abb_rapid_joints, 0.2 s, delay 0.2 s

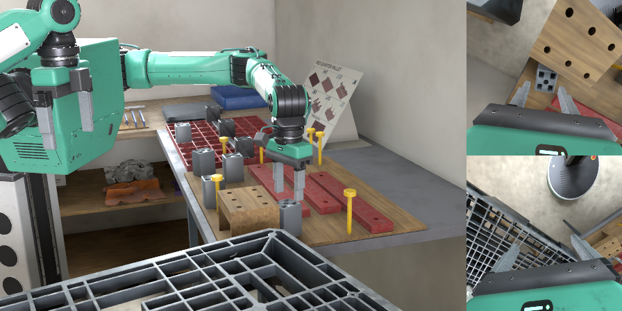R joints 124 85 -86 133 -60 115 -125, 327 -386 337, 0 0 -100, 0 100 0, 110. L joints 90 9 -94 73 91 -87 117, 646 -37 118, -1 0 -100, -79 62 1, 59. Torso joints 641. Base. Camera 888 -1210 576, -29 91 -29, 96 29 -4
T_ROB_R: MoveAbsJ [123.7,84.5,-85.7,132.7,-60.2,114.5,-125.1], vmax, fine, tool0;
T_ROB_R: g_MoveTo 110.0;
T_ROB_L: MoveAbsJ [90.0,8.6,-93.5,73.5,91.2,-86.8,116.5], vmax, fine, tool0;
T_ROB_L: g_MoveTo 58.6;
Set_torso [641.0];
Set_base [0.0,0.0,0.0];

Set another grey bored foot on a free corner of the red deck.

T_ROB_R: MoveAbsJ [123.8,84.4,-85.7,132.6,-60.0,114.6,-125.0], vmax, fine, tool0;
T_ROB_L: MoveAbsJ [87.9,8.0,-96.1,73.4,90.0,-83.5,118.0], vmax, fine, tool0;
Set_torso [639.8];
